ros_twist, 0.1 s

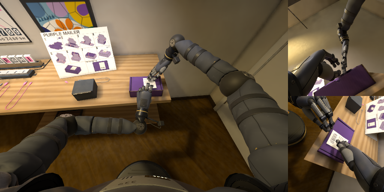R 637 -132 889, -1 -36 -93, 6 93 -36, 30, tips 55 104 74, 27 143 96, 4 155 100, -18 145 98, -40 123 85. L 539 -32 895, 94 -17 -31, -30 6 -95, 15, tips 15 -32 125, 24 -62 125, 6 -61 125, -10 -40 66, -21 -39 59. Base. Head 0 52. Camera 123 0 1360, 62 0 -79, 0 -100 0

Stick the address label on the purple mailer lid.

right_twist: {linear: {x: 0.000, y: 0.000, z: 0.000}, angular: {x: 0.00, y: 0.00, z: 0.00}}
right_gripper: {position: 0.027}
right_thumb: {thumb_x: 0.000, thumb_y: 0.000, thumb_z: 0.000}
right_index: {index_x: 0.000, index_y: 0.000, index_z: 0.000}
right_middle: {middle_x: 0.000, middle_y: 0.000, middle_z: 0.000}
right_ring: {ring_x: 0.000, ring_y: 0.000, ring_z: 0.000}
right_little: {little_x: 0.000, little_y: 0.000, little_z: 0.000}
left_twist: {linear: {x: -0.013, y: 0.002, z: 0.004}, angular: {x: 0.00, y: 0.00, z: 0.00}}
left_gripper: {position: 0.015}
left_thumb: {thumb_x: 0.000, thumb_y: 0.000, thumb_z: 0.000}
left_index: {index_x: 0.000, index_y: 0.000, index_z: 0.000}
left_middle: {middle_x: 0.000, middle_y: 0.000, middle_z: 0.000}
left_ring: {ring_x: 0.000, ring_y: 0.000, ring_z: 0.000}
left_little: {little_x: 0.000, little_y: 0.000, little_z: 0.000}
cmd_vel: {linear: {x: 0.000, y: 0.000}, angular: {z: 0.00}}
head: {pan: 0.00, tilt: 0.00}
